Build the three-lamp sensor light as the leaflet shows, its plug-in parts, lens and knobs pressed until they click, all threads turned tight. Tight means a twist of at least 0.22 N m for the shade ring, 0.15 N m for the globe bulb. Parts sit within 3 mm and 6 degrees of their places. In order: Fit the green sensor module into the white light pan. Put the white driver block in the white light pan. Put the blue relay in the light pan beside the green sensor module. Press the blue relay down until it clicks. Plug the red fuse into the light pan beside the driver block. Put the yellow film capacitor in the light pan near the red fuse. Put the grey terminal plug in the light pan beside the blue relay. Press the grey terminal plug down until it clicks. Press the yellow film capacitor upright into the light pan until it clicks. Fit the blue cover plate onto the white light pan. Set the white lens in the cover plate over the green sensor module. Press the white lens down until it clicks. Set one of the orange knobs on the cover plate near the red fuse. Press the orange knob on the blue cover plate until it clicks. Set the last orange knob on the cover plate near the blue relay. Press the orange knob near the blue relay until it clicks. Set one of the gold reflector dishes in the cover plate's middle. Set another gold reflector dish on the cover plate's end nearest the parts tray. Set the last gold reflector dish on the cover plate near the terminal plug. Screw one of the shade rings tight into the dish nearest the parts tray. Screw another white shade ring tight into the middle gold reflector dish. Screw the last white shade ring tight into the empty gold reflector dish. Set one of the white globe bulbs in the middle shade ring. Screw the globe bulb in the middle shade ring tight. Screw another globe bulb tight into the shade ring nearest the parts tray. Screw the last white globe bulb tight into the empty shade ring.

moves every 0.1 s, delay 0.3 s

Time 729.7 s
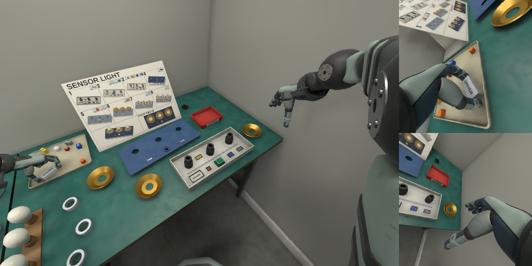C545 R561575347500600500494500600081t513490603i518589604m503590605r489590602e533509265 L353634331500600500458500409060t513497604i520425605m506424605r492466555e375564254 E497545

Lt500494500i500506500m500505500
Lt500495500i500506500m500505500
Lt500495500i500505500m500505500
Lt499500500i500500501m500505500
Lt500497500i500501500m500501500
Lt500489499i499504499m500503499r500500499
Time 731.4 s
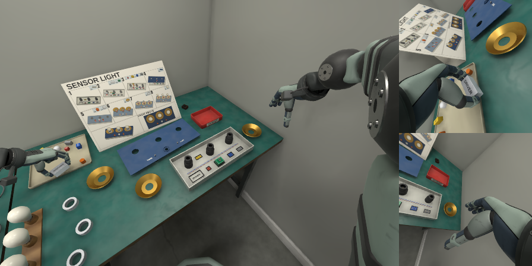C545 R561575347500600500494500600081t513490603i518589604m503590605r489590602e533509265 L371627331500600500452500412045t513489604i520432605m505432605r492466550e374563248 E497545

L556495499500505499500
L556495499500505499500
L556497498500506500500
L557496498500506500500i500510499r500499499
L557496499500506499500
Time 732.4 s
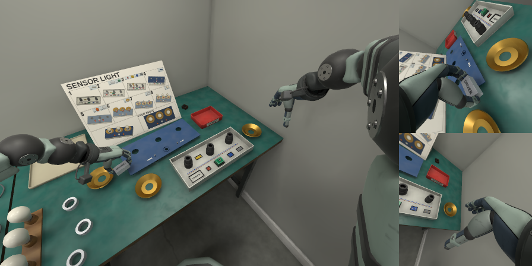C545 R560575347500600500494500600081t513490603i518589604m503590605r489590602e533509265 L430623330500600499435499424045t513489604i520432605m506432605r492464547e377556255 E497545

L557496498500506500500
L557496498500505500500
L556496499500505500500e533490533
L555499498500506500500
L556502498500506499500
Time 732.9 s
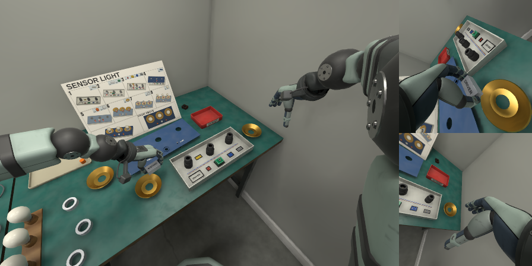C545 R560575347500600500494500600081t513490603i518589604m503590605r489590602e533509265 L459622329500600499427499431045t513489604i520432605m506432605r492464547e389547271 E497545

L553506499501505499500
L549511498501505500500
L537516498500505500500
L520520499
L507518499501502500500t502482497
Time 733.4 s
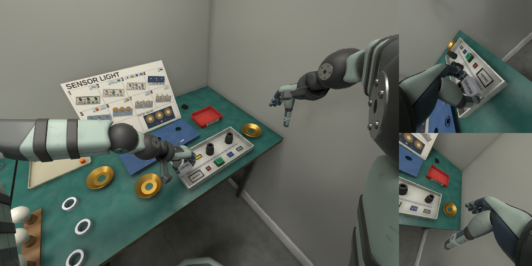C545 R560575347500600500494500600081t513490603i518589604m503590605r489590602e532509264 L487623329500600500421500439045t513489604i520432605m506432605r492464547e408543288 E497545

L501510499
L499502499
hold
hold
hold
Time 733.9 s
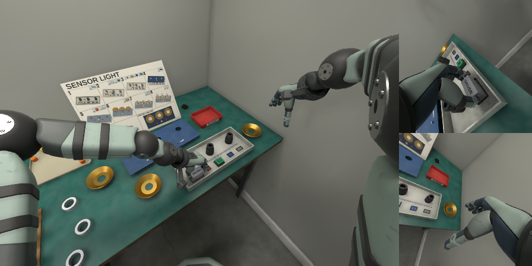C545 R560575347500600500494500600081t513490603i518589604m503590605r489590602e532509264 L495631329500600500418500442045t513489604i520432605m506432605r492464547e418547295 E497545

hold
L499499500
hold
L499499499
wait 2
L500502498500499500500
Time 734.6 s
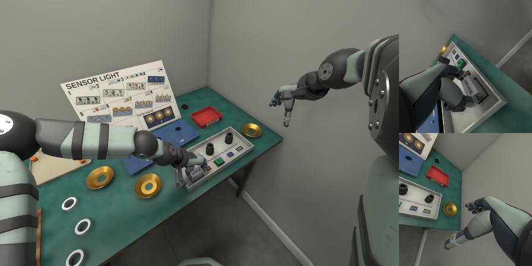C545 R560575347500600500494500600081t513490603i518589604m503590605r489590602e532509264 L495631329500600500418500442045t513489604i520432605m506432605r492464547e418547295 E497545

L500504498
L500504498
L500503499
L500503499
L500503499
L500503499
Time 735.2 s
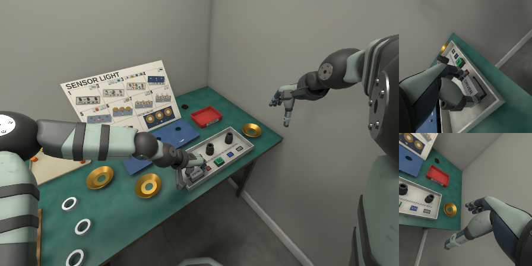C545 R560575347500600500494500600081t513490603i518589604m503590605r489590602e532509264 L495632329500600500419500442045t513489604i520432605m506432605r492464547e418547295 E497545

L500502499
hold
hold
hold
hold
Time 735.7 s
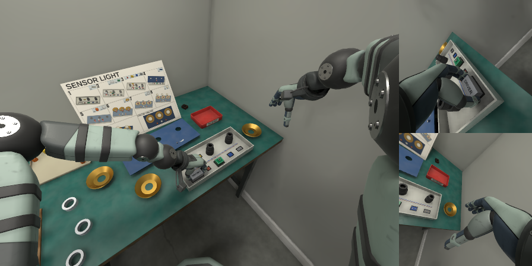C545 R560575347500600500494500600081t513490603i518589604m503590605r489590602e532509264 L495634329500600500419500442045t513489604i520432605m506432605r492464547e418548296 E497545

L500501499e497507502
Le498506502
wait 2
L500502498t501486499i499507500m499507499
Lt500495500i500502500m500502500
Lt500501500i500499500m500499500
L499501499
L499500499i500499500m500499500
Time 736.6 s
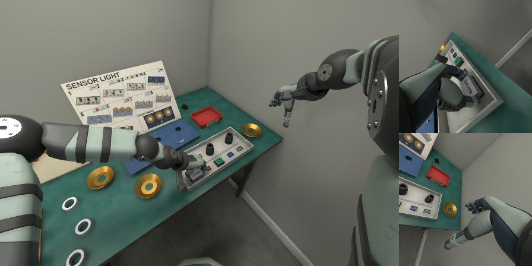C545 R560575347500600500494500600081t513490603i518589604m503590605r489590602e532509265 L495634329500600500419500442045t513489604i520432605m505432605r492464547e417550296 E497545

L499496499t500501500i500499500m500499500
L499485499t500503500i500497500m500497500
L497472501500499499500t500507500i500495500m500494500r500501502
L485467507500496499500t500505500m500495500r500501504
L471468513500494500500m500498500r500502505
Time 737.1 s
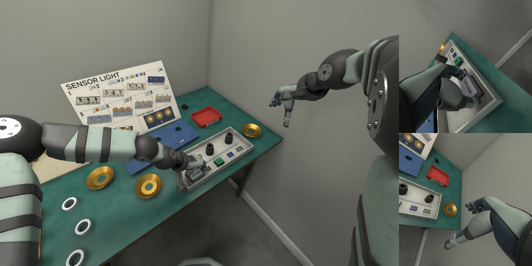C545 R560575347500600500494500600081t513490603i518589604m503590605r489590602e532509264 L495634328500600500419500442049t513491604i520430605m505430605r492464547e417550296 E497545

L461474518500494500500r500501505
L457481521500494500500r500501504
L455485523500494500500r500500503
L455486522500494500500
L455485522500494500500e481504486
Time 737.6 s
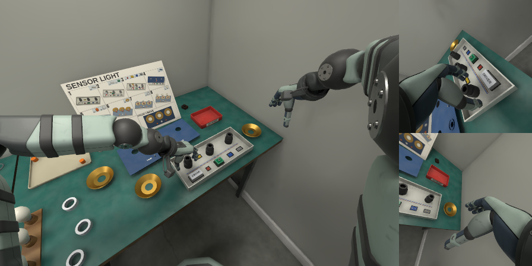C545 R560575347500600500494500600081t513490603i518589604m503590605r489590602e532509265 L484620334500600500423500436059t513497604i520425605m505425605r492466552e409542288 E497545

L457486521500494500500e485504489
L461487519500495501500e490502492
L467489516500495501500
L482493509
L494498502
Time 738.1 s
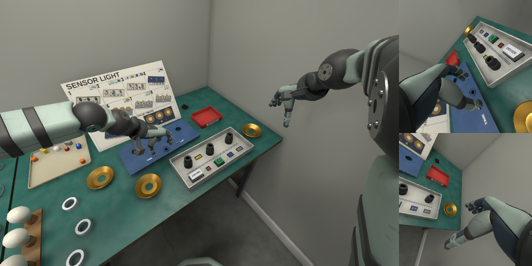C545 R560575347500600500494500600081t513490603i518589604m503590605r489590602e533509265 L461612346501600499431500428059t513497604i520425605m505425605r492466555e398543279 E497545

hold
hold
hold
L501499499
L502498499
hold
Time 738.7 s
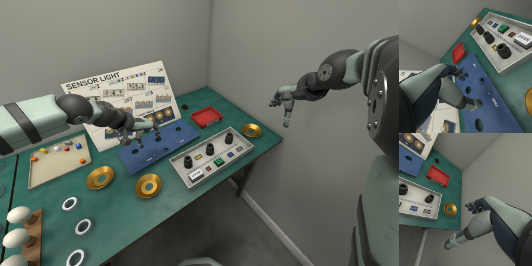C545 R560575347500600500494500600081t513490603i518589604m503590605r489590602e533509265 L452610350500600499434500425059t513497604i520425605m505425605r492466555e396543277 E497545

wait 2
Li499499500m500501500
Lt500503500i498496500m499510498
Lt500508500i495491500m499528485
Lt500512499i494488499m499534469
Lt500511499i495491498m500527465
Li498495499m501512475
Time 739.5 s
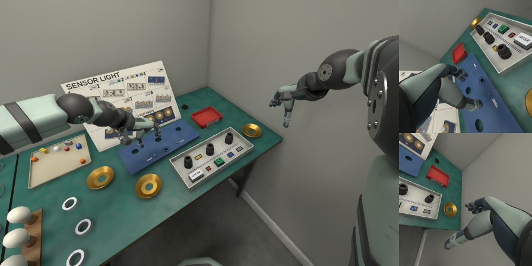C545 R560575347500600500494500600081t513490603i518589604m503590605r489590602e533509265 L452609350500600499434500425059t513498604i519422605m505431604r492466555e397543277 E497545

Li498499499m501503490
Lm501501494
Lm500500496
L494500498500497500500t500497501i500507502
L481500496500493500500t500493501i500511502
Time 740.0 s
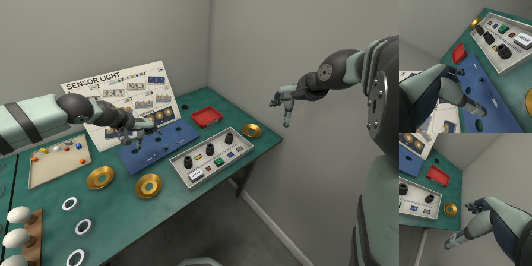C545 R560575347500600500494500600081t513490603i518589604m503590605r489590602e533509265 L452609350500600499434500425061t513511603i513412604m505463567r492466555e397543277 E497545

L466501494501488500500t500490501i500514501
L455501492501483500500t500489500i500512500
L450502491500481500500t500490500i500511500
L449502491500481500500t500489500i500510500
L449503492500481501500t500489500
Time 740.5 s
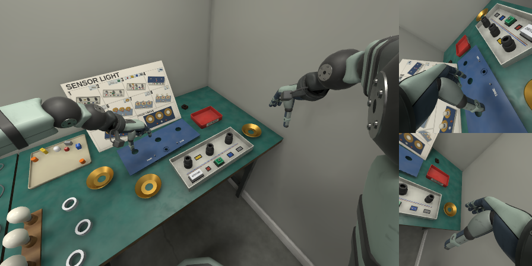C545 R560575347500600500494500600081t513490603i518589604m503590605r489590602e532509264 L442610349501600500444500417046t513502605i513424605m505463563r492466555e392543273 E497545

L449502493500481501500t500488500i500505500e485512481
L449502496500480500500t500501500i500501500
L450502501500480500500t500497500i501507499m500500499
L451502507499480501500t500501500i500501500
L451502513499480501500t500496500i500502500
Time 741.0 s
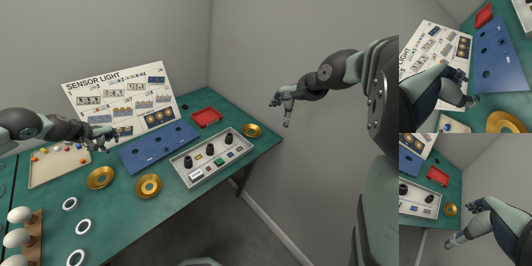C545 R560575347500600500494500600081t513490603i518589604m503590605r489590602e533509265 L415611345501600501476501403024t513486604i513436605m505463563r492466555e382548260 E497545

L453503518500481501500t499498500i499499500
L455504521501481501500t500493499i500507499
L456508522501480501500t500499500i500501500
L458514522500480501500t500498500i500501500
L461520520500481501500i500497500m500500501
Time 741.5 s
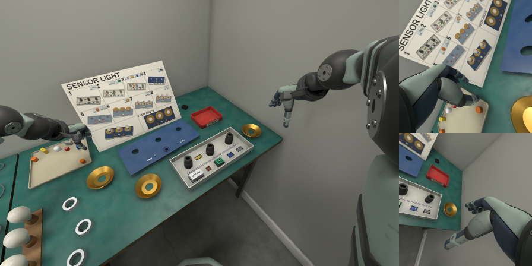C545 R560575347500600500494500600081t513490603i518589604m503590605r489590602e533509265 L388613352500600500512500401022t513485605i513439605m505463562r492466555e381550260 E497545

L465525518500482500500i500498500
L471526515501484500500
L480523510501486501500
L488516505501490501500
L496507502
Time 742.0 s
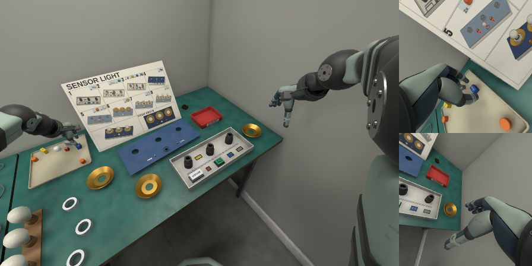C545 R560575347500600500494500600081t513490603i518589604m503590605r489590602e533509265 L367624363501600499546499411019t513483604i513439605m505463563r492466555e388554274 E497545

hold
hold
hold
L501501498499502500500
L500504498499504500500
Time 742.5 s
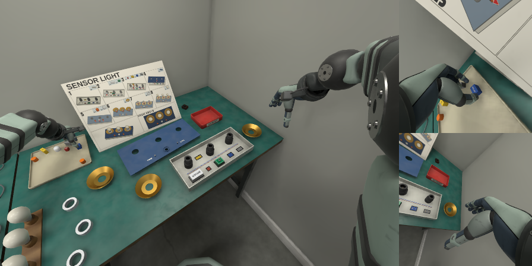C545 R560575347500600500494500600081t513490603i518589604m503590605r489590602e533509264 L363630366500600500555500417019t513483604i513439605m505463563r492466555e391559280 E497545

L500508498
L501509498
L501505498
hold
hold
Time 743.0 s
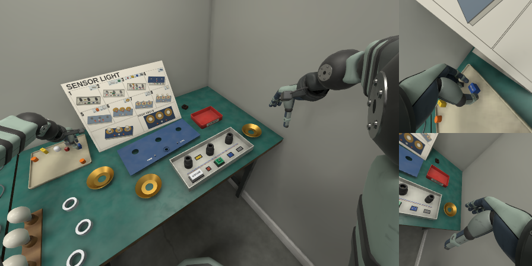C545 R560575347500600500494500600081t513490603i518589604m503590605r489590602e533509264 L362632365500600499552500415019t513483604i513439605m505463563r492466555e391560280 E497545

L502499499
hold
L501499499
Lt500496500i500502500
Lt500495500i500504500
Lt500495500
Lt500496500i500503500
Lt500496500i500504500
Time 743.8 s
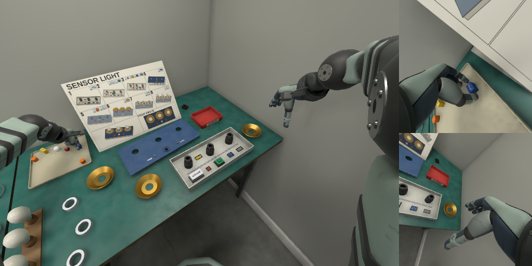C545 R560575347500600500494500600081t513490603i518589604m503590605r489590602e533509264 L362633365500600500552500415018t513482604i513439605m505463563r492466555e391561280 E497545

Lt500496500
Lt500496500i500504500
Lt500496499i500503499m500500499
Lt501487496i502513496m500500498r500500498
Lt502478491i503521492m500500497
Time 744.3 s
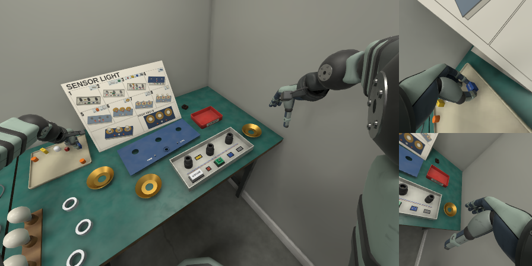C545 R560575347500600500494500600081t513490603i518589604m503590605r489590602e533509264 L362633365500600500552500415009t513476605i513444605m505463563r492466555e391561280 E497545

L502491499500502500500t502477490i503523491r500500497
L505478498500504500500t502476490i504523490m500500497e499493496
L513467496500506500500t502477491i503524490r500500498e497486490
L526462493500509500500t503478491i502524490m500500497r500500498
L537461491500512500500r500500498
L541463489500513500500
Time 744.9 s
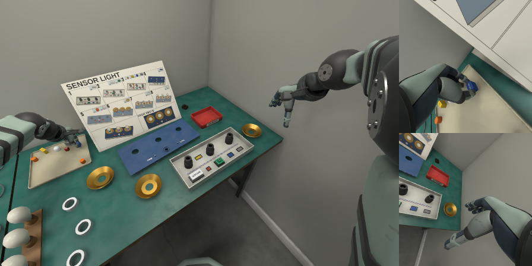C545 R560575347500600500494500600081t513490603i518589604m503590605r489590602e533509264 L363631365500600499551499414006t513473604i515445605m505463560r492466553e390559279 E497545

L544469489500512500500t505477490m500500498r500500498
L547477488500512500500
L550485488500513500500
L552493487500513500500m500500498r500499499
L554499487500512500500e500498499
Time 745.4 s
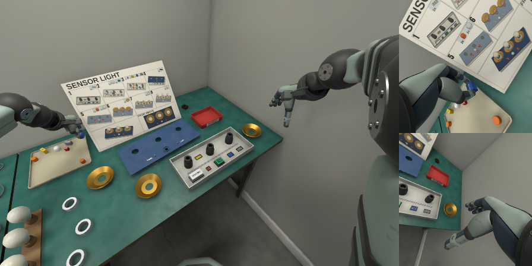C545 R560575347500600500494500600081t513490603i518589604m503590605r489590602e533509265 L378612361500600500534500406006t511473604i514446605m505463557r492466550e388548270 E497545

L554502487500512500500
L553504487499512499500t504477491m500499499r500499499
L553504487500512499500
L554504487500512500500
L553504488500512500500
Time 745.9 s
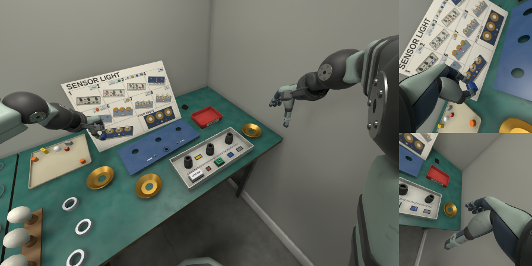C545 R560575347500600500494500600081t513490603i518589604m503590605r489590602e533509265 L408608354499600500510500400006t513473604i514446605m505463554r492465548e387545267 E497545

L553503490500512500500
L553504492500512500500e517496518
L555504494500512499500e520497521
L554504496500512499500e523497522
L554504498500512500500e527496523
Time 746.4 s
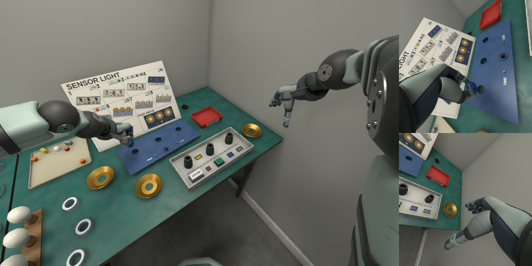C545 R560575347500600500494500600081t513490603i518589604m503590605r489590602e533509265 L435611348499600500488500401007t513473604i514446605m505462553r492464547e393541272 E497545

L554504501500512500500e530498524
L554504503500512500500e532500524
L554504504500512500500
L553503505500512500500
L553503505500512499500
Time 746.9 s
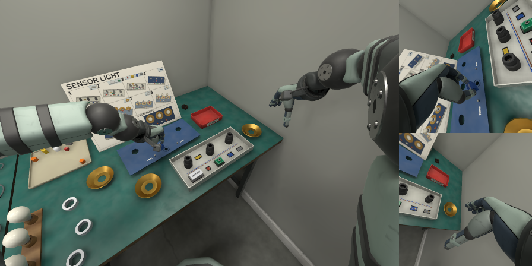C545 R560575347500600500494500600081t513490603i518589604m503590605r489590602e532509265 L463613347499600500466500406007t513473604i514446605m505462553r492464547e406539283 E497545

L553504505500512499500
L552504505501511500500
L554504505501512500500e540512516
L554503505500512500500
L552504505500512500500
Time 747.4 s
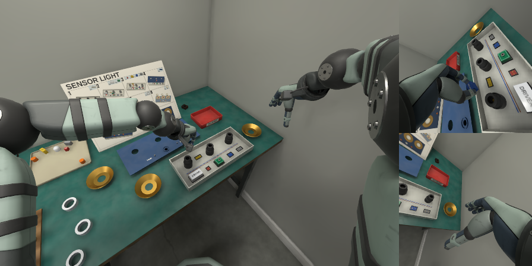C545 R560575347500600500494500600081t513490603i518589604m503590605r489590602e532509264 L491616350500600499446499416007t514473604i514446605m505462553r492464547e425540294 E497545

L552504505501512499500
L547510504501512499500
L539519503500512500500
L525525502500510500500
L511527501501507499500
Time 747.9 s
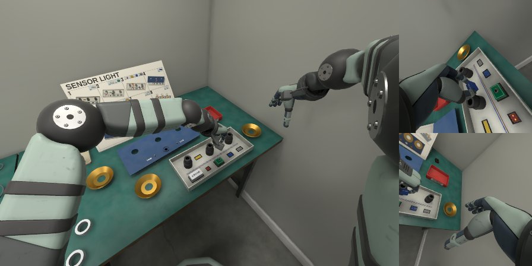C545 R560575347500600500494500600081t513490603i518589604m503590605r489590602e532509264 L520618353499600500429499429007t514473604i514446605m505462553r492464547e447545300 E497545

L502520500501504499500
L499509499
hold
hold
hold
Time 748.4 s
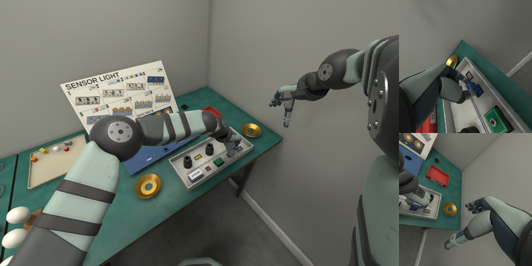C545 R560575347500600500494500600081t513490603i518589604m503590605r489590602e532509264 L532630355500600500419500442007t514473604i514446605m505462553r492464547e459556302 E497545

hold
L498499499
L497499499
L497499499
hold
hold
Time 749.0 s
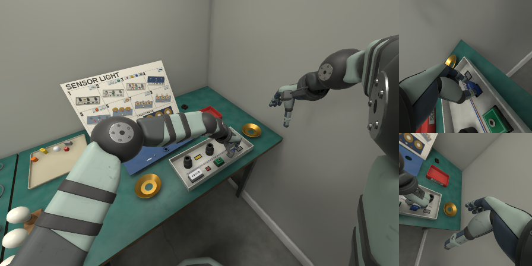C545 R560575347500600500494500600081t513490603i518589604m503590605r489590602e532509264 L532631355500600500419500442007t514473604i514446605m505462553r492464547e459556302 E497545

L499501499
L499504499501500500500
L499505499
L499504499
L499503499
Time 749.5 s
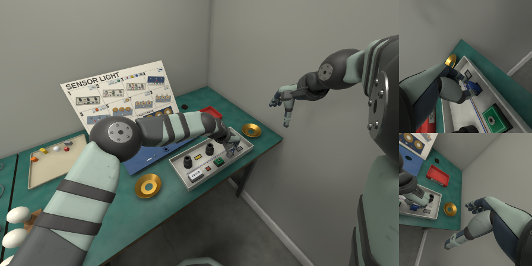C545 R560575347500600500494500600081t513490603i518589604m503590605r489590602e532509264 L531631355500600500419500442007t514473604i514446605m505462553r492464547e458556302 E497545

L499502499
L499501499
hold
hold
hold
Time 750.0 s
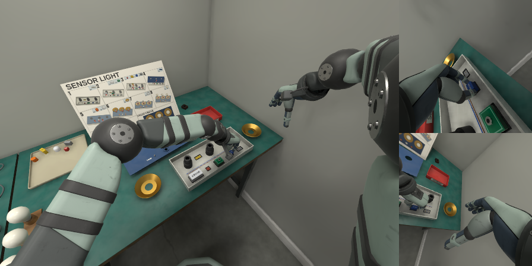C545 R560575347500600500494500600081t513490603i518589604m503590605r489590602e532509264 L531633355500600501419500442007t514473604i514446605m505462553r492464547e458557303 E497545

hold
L499500499
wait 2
L500503499t504470485i505530485r500499500
L500506499t504468483i505531483
L499509499t504467483
L499512499i506531483
L499513499
L499513499
L499507499
